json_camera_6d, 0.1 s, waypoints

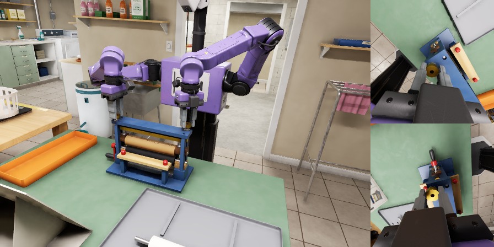R -272 -37 895, -6 91 40, 40 -34 85, 27. L 9 -1 847, -6 92 40, -91 12 -41, 27. Base. Camera 586, 6 -91 -40
{"right": {"position": [-0.272, -0.037, 0.895], "rotation": [-0.913, -0.209, 0.349, 0.403, -0.345, 0.848], "gripper": 0.027}, "left": {"position": [0.009, -0.001, 0.847], "rotation": [0.419, 0.384, -0.823, -0.906, 0.118, -0.406], "gripper": 0.027}, "base": [0.000, 0.000, 0.000]}

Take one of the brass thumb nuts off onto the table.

{"right": {"position": [-0.272, -0.037, 0.894], "rotation": [-0.440, -0.383, 0.812, 0.896, -0.129, 0.425], "gripper": 0.039}, "left": {"position": [0.008, -0.001, 0.847], "rotation": [0.413, 0.385, -0.825, -0.909, 0.115, -0.401], "gripper": 0.018}, "base": [0.000, 0.000, 0.000]}
